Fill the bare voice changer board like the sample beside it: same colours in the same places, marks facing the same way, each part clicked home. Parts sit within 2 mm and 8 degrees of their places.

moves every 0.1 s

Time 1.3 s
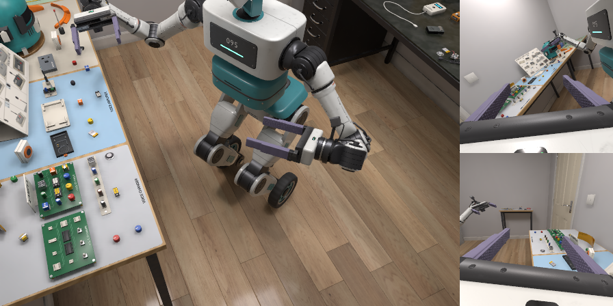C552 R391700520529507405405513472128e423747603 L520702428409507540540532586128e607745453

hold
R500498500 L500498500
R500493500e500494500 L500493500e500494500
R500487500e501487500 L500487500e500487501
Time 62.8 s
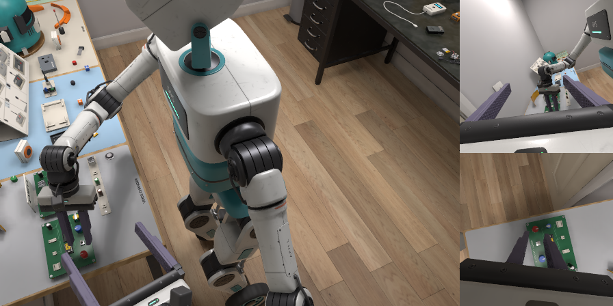C552 R401744364500594466400499498036e408705458 L444662325435507576574532560128e533706309

R490497539501518499500
R490500539501518499500
R489500539501517500500
R490500540502517500500
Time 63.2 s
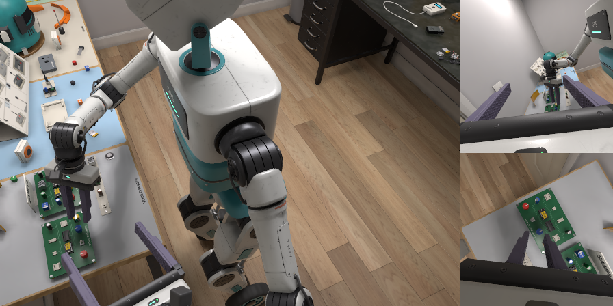C552 R396743382492594468403500525036e408708473 L444662325435507576574532560128e533706309

R491500540502518499500e501501531
R492501540501518499500e500498533
R492501540501517500500e502498533
R493501540501517499500e501495532
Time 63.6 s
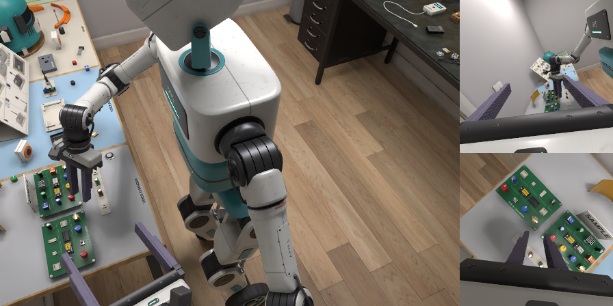C552 R393743400484595472413500550036e409708488 L444663325435507576574532560128e533706309

R493500540501517499500e500490534
R494500540502517499500e503491532
R495500540502518499500e507494530
R495501540501518499500
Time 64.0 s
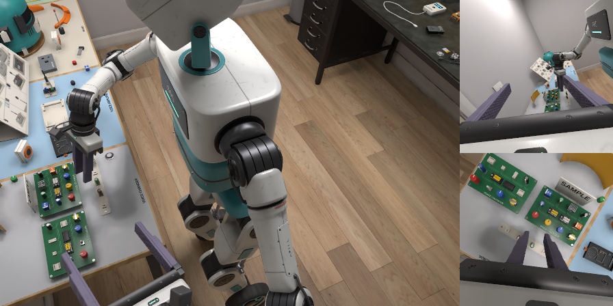C552 R391743418478595479430500572036e411705502 L444662325435507576574532560128e533706309

R495502540501517499500
R495505539501517499500
R495510537501517500500
R496515530501514500500
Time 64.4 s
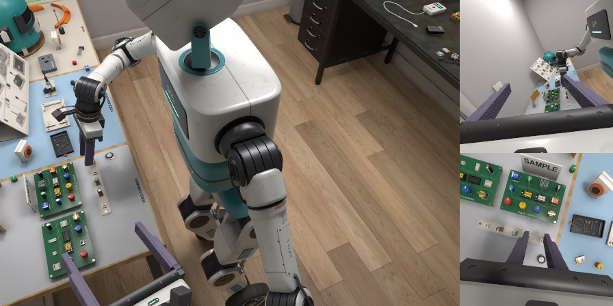C552 R389745435475596486452500587036e417702516 L444662325435507576574532560128e533706309

R498518519501509499500
R499515509501505499500
R500508503500502500500
R500502501
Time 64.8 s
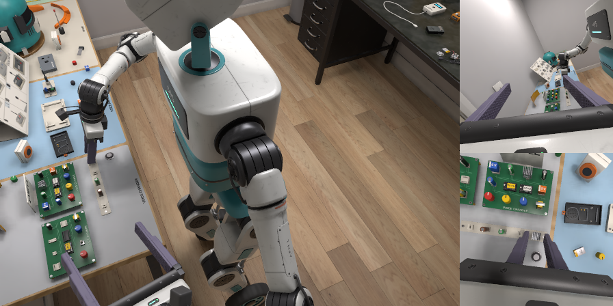C552 R388751441474596488460500592036e421701520 L444662325435507576574532560128e533706309

hold
hold
R499510499
R499519499500499500464
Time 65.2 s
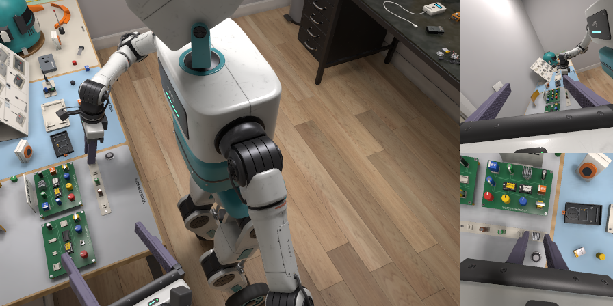C552 R388753440474596488460500592036e421702520 L444662325435507576574532560128e533706309

R500515500
hold
hold
hold
